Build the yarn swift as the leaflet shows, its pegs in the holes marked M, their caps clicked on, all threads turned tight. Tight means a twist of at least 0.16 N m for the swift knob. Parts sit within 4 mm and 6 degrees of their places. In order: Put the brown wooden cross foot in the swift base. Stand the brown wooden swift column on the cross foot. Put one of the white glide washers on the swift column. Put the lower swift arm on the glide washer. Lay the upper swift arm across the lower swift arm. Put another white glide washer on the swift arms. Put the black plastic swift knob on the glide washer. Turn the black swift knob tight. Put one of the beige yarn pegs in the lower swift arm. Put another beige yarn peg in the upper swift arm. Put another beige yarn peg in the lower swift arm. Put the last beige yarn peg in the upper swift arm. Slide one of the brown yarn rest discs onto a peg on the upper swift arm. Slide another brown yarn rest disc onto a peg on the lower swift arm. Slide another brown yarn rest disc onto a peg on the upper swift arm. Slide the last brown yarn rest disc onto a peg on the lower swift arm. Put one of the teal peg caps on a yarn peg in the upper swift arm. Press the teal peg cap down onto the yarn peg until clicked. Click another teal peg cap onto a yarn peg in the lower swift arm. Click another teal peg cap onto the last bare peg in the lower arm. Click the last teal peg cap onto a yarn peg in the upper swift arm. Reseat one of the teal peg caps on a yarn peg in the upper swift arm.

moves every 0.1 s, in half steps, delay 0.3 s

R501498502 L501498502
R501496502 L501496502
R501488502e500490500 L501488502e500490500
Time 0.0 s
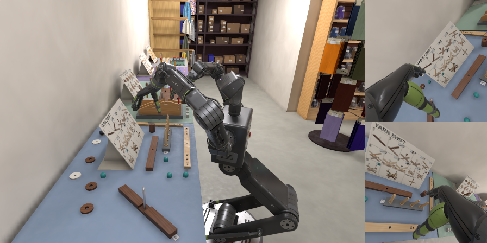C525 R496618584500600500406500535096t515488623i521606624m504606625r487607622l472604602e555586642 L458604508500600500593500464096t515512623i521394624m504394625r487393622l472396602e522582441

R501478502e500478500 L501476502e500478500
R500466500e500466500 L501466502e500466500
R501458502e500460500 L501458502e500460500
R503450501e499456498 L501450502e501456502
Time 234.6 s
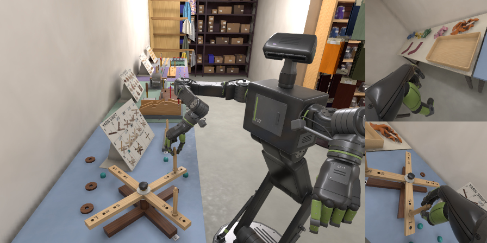C525 R492641471498600498403497475008t515537624i524560625m506559625r490543556l478542551e499590554 L571601341500600500556500583038t515489614i515417615m506457574r490460566l479461559e652590363

R501504504
hold
R501500504
R501486502
R499470503t502508498
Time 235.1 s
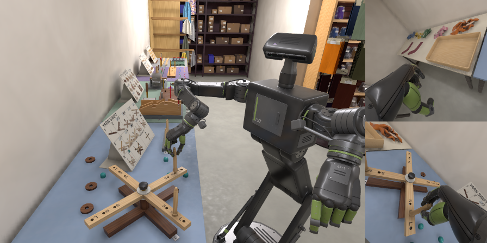C525 R492642471498600498403497475007t515537623i524559625m506559625r490543556l478542551e499590554 L571601341500600500556500583038t515489614i515417615m506457574r490460566l479461559e652590363

R494470508
R488480515
R492488513
hold
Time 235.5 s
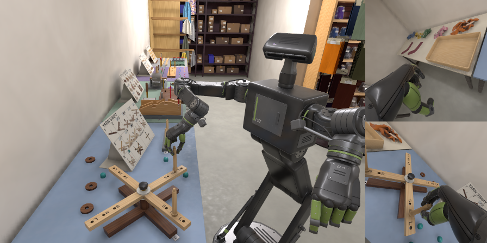C525 R491638471498600498403498475008t515537624i524559625m506559625r490543556l478542551e499588554 L571601341500600500556500583038t515489614i515417615m506457574r490460566l479461559e652590363

R501498502
hold
hold
hold
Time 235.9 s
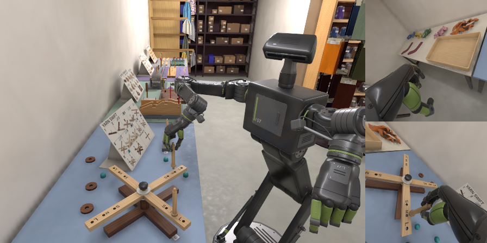C525 R490636473498600498403498475008t515536624i524559625m506559625r490543556l478542551e500588556 L571601341500600500556500583038t515489614i515417615m506457574r490460566l479461559e652590363

R506502498503500503500
R513504494506500504500
R514504491505500502500
R512504492504500501500
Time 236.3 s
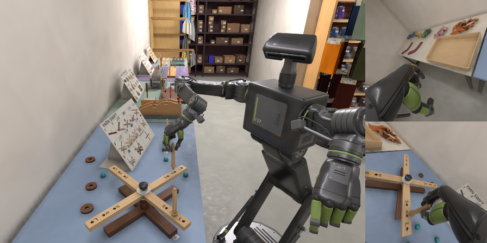C525 R490636473498600498403498475008t515536624i524559625m506559625r490543556l478542551e499588555 L571601341500600500556500583038t515489614i515417615m506457574r490460566l479461559e652590363

hold
hold
hold
hold
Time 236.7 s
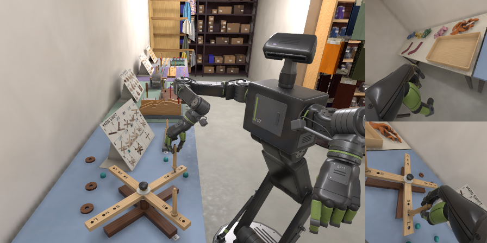C525 R492638471496600502403497475008t515536624i524559625m506559625r490543556l478542551e498588550 L571601341500600500556500583038t515489614i515417615m506457574r490460566l479461559e652590363

R501500504
R501502504
R501504502
R501506502
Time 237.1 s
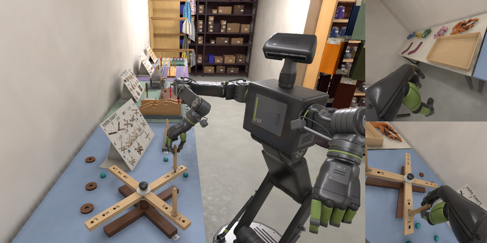C525 R492638471496600502403497475008t515536624i524559625m506559625r490543556l478542551e498588551 L571601341500600500557500583038t515489614i515417615m506457574r490460566l479461559e652590363

R501508504
R501512504
R501514502
R501514502
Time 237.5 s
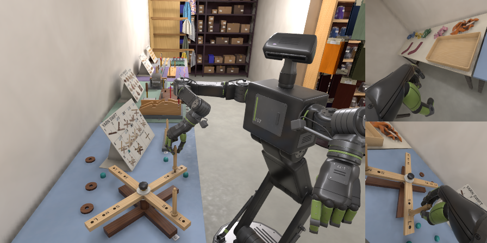C525 R492639471496600502403497475008t515536624i524559625m506559625r490543556l478542551e498589551 L571601341500600500556500583038t515489614i515417615m506457574r490460566l479461559e652590363

R501512504
R501506504
hold
hold
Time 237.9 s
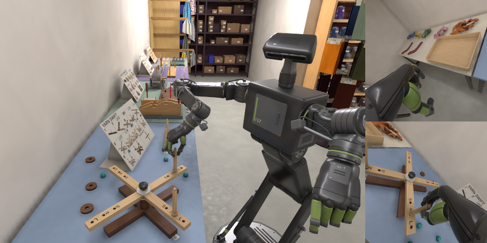C525 R492642471496600502403497475008t515536624i524559625m506559625r490543556l478542551e498591550 L571601341500600500556500583038t515489614i515417615m506457574r490460566l479461559e652590363

hold
hold
R501498502
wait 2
R501498502t501507498i499496499
Rt500502499i500499499m500499499
Rt500499500i500501500m500501500
Rt500497500i500503500m500503500
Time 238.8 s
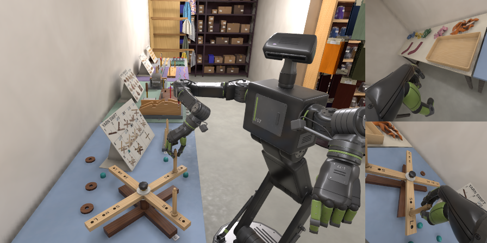C525 R492643471496600502403497475008t515536624i524560625m506559625r490543556l478542551e498591550 L571601341500600500556500583038t515489614i515417615m506457574r490460566l479461559e652590363

Rt500495500i500505500m500505500
hold
Rt500496500i500502500m500504500r500499502l500499501
Rt500497500m500502500r500498504l501497503
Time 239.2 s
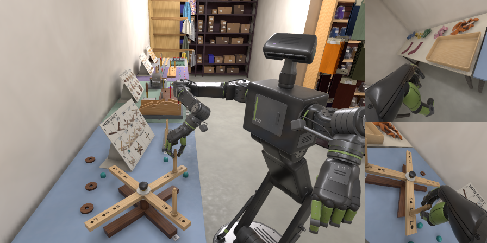C525 R492643471496600502403497475014t515533624i524563625m506562625r490543556l478542551e498591550 L571601341500600500556500583038t515489614i515417615m506457574r490460566l479461559e652590363

Rr500499503l501498505
Rr500499506
Rl500500502
Rr500499505l500500502
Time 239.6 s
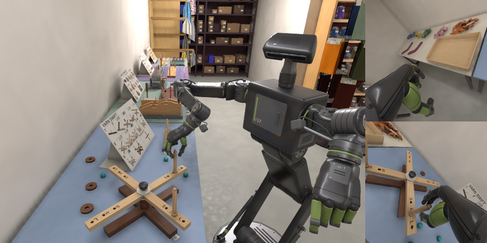C525 R492643471496600502403497475021t515529624i524565625m506565625r490541559l479539554e498591550 L571601341500600500556500583038t515489614i515417615m506457574r490460566l479461559e652590363

Rr500500502
R499492503t500496500i499503500m500503500r500500502l500500502
R501468502
R498444507l501500502
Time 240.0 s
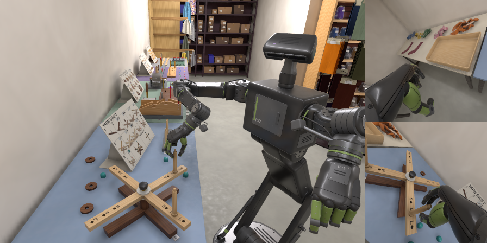C525 R492643471496600502403497475021t515529624i524565625m506565625r490540565l478539557e498591550 L571601341500600500556500583038t515489614i515417615m506457574r490460566l479461559e652590363

R490430527500502500500
R475432551500506500500
R458462580500510500500
R446496601500510500500
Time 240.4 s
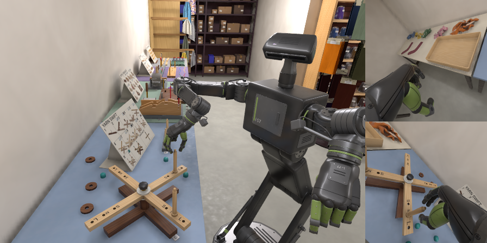C525 R491633472496600502403497476028t515525624i523568625m506568625r490540566l479539559e499586553 L571601341500600501556500583038t515489614i515417615m506457574r490460566l479461559e652590363

R440514609499512498500
R441516611499512498500
R442514609500512500500
R445514610500512500500
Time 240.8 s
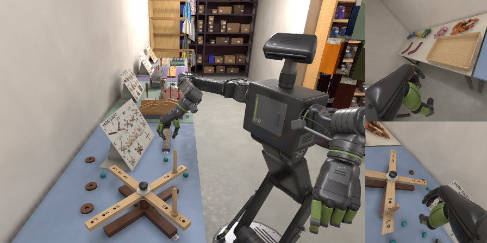C525 R480630492497600502401497483028t515525624i523568625m506568625r490540566l479539559e506586572 L571601341500600500557500583038t515489614i515417615m506457574r490460566l479461559e652590363

R450516612498514501500
R455516615498514501500
R466516617500514500500
R476516620500514500500
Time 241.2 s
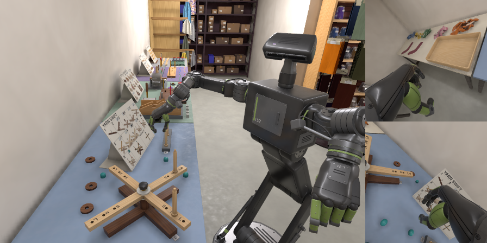C525 R468633516498600502400498493028t515525624i523568625m506568625r490540566l479539559e519588590 L571601341500600500556500583038t515489614i515417615m506457574r490460566l479461559e652590363

R489516622500514500500
R500516623498514501500e576504548
R511516623498516501500e583508544 Le494508500
R519516623500516500500e581504538
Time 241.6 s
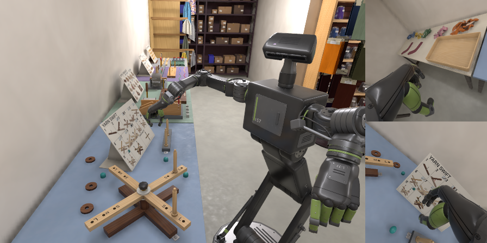C525 R462637541499600502400498503028t515525624i523568625m506568625r490540566l479539559e534588602 L571601342500600500556500583038t515489614i515417615m506457574r490460566l479461559e652590363

R528514619499514498500e583498533
R534516617499514498500e586498528
R536518617500514500500e581500521
R537516614500512500500e577500516
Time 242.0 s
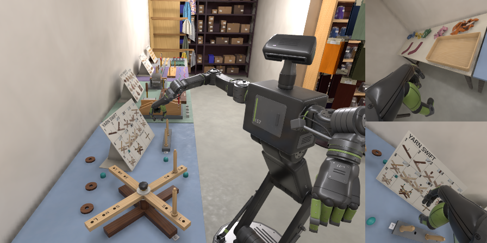C525 R466641568499600501401499514028t515525624i523568625m506568625r490540566l479539559e552589610 L571600342500600500556500583038t515489614i515417615m506457574r490460566l479461559e651590363

R533512603498512501500e566500509
R527514586498510501500e548500505
R517522556500506500500e528500503
R508528529502504499500e510500503
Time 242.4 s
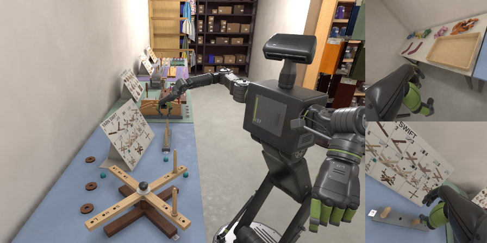C525 R473645592500600500403500523028t515525624i523568625m506568625r490540566l479539559e569589613 L571600342500600500557500583038t515489614i515417615m506457574r490460566l479461559e652590363

R503518509e500502500
R500506500
R499498498500500500500
hold
